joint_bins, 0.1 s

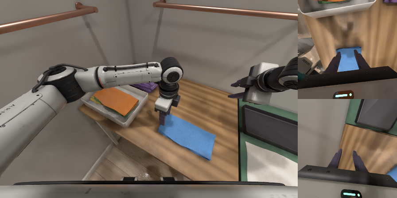R joints 122 81 -123 128 58 -73 -18, 481 -398 940, 57 -21 -80, -75 26 -61, 44. L joints 81 2 -86 88 83 -91 -33, 392 -78 847, -4 -6 -100, 88 -48 -1, 55. Torso joints 312. Base. Head 0 50. Camera 147 0 1277, 64 0 -77, 0 -100 0

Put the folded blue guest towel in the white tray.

128 129 128 128 128 128 127 88 128 124 128 124 128 128 125 109 128 128 128 131 128 128
